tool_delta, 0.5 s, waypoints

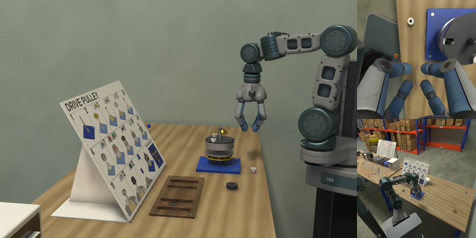R 261 335 1477, 0 100 0, -59 0 80, 30, tips 0 -25 158, 25 0 158, 0 24 158, -24 0 158. Base. Camera 473, 0 21 98, 100 -1 0

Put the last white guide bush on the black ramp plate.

R561417584500501510499t500500500i500500500m500500500r500500500 B500500500
